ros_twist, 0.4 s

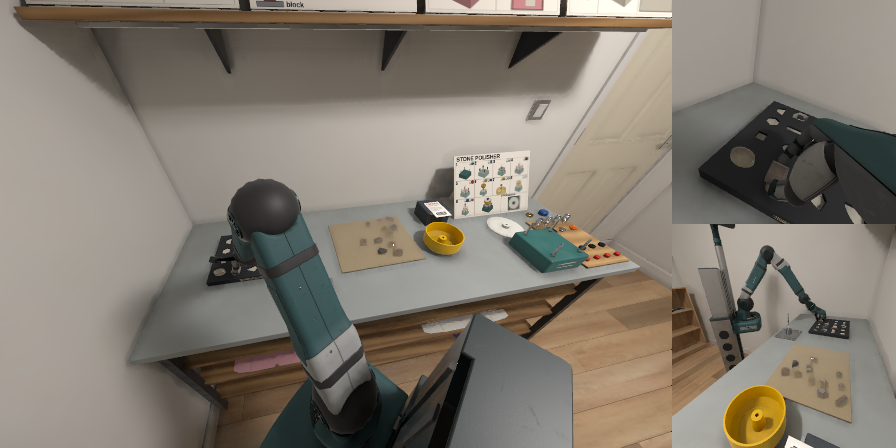R 622 -82 797, 28 32 -90, 75 -66 0, 15, tips 15 26 124, 15 68 126, 7 45 63. Base. Head -51 39. Camera -6 106 1443, 49 -60 -63, -78 -63 0

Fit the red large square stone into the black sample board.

twist: {linear: {x: -0.002, y: -0.005, z: 0.027}, angular: {x: 0.00, y: 0.00, z: 0.00}}
gripper: {position: 0.019}
thumb: {thumb_x: 0.001, thumb_y: -0.003, thumb_z: -0.001}
index: {index_x: 0.000, index_y: 0.000, index_z: 0.000}
middle: {middle_x: 0.000, middle_y: 0.000, middle_z: 0.000}
cmd_vel: {linear: {x: 0.000, y: 0.000}, angular: {z: 0.000}}
head: {pan: 0.00, tilt: 0.00}
